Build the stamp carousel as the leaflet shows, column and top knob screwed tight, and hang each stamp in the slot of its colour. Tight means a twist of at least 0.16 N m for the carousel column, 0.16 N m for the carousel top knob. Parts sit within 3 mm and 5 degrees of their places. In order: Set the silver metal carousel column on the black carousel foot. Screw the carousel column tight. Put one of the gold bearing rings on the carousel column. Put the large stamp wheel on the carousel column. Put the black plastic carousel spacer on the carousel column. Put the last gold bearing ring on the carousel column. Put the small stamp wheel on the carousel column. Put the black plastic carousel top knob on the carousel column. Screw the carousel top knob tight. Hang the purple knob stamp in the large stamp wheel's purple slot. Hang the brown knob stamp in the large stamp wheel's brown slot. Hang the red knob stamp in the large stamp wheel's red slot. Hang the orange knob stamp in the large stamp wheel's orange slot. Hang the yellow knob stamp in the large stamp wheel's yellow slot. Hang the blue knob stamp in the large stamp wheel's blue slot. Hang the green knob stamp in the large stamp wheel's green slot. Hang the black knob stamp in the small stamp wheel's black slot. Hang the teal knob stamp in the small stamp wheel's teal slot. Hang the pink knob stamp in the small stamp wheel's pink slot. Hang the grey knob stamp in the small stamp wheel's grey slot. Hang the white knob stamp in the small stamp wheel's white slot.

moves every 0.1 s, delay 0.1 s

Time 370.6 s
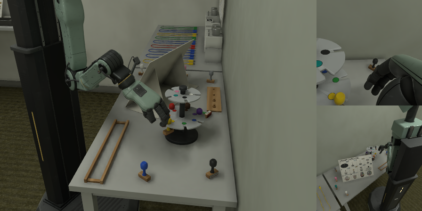C528 R494644495524594525573500431054t519520649i531593650m508593650r487548580e411632560

R481501445500498501500
R481501445499498501500
R481502446499497501500
R484506451499498500500
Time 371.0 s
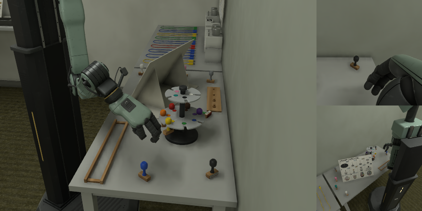C528 R486645470522594527576501435054t519520649i531593650m508593650r487548580e419630543

R486510458499498500500
R492515473
R498518489
R501513498
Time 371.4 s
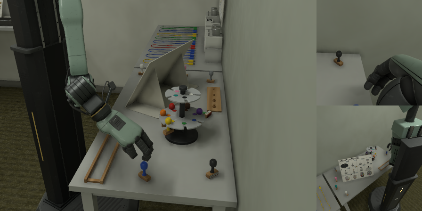C528 R480649452521594528578501437054t519520649i531593650m508593650r487548580e420627529

R501505501
R500501501
hold
R500501500i500498500m500499500
